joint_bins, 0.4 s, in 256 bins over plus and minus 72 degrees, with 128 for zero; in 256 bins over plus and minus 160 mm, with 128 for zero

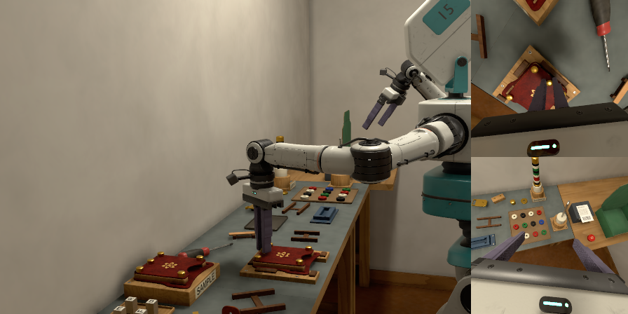R joints 76 64 -34 122 -102 111 49, 462 -329 1132, 57 -3 -82, -6 -100 0, 128. L joints 58 82 -57 88 -94 91 73, 406 541 888, 0 0 -100, 93 -37 0, 17. Torso joints 340. Base. Camera -331 1575 1338, 61 -77 -16, -79 -62 -4

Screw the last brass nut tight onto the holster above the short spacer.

128 128 128 128 128 128 128 255 126 128 130 128 128 127 43 15 128 128 128 128
